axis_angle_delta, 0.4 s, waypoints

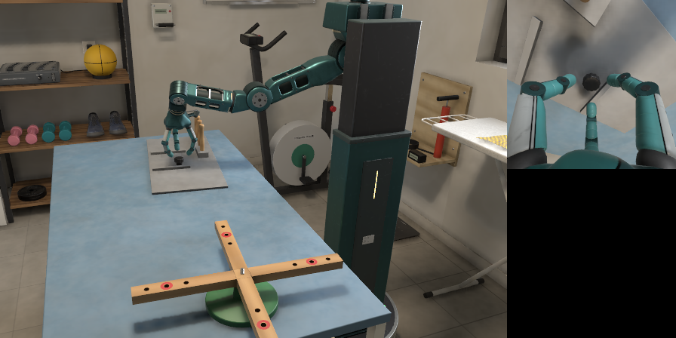R 236 569 63, 0 0 -100, -100 3 0, 56, tips 0 -36 153, 31 18 153, -32 18 152. Base. Camera -1323 877 673, 86 -33 -40, -35 -94 2

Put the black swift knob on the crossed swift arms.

position: -0.1 0.1 -3.0; gripper: 5.7; thumb: 0.0 0.0 0.0; index: 0.0 0.0 0.0; middle: 0.2 -0.1 0.0
base: -0.1 0.0 0.0
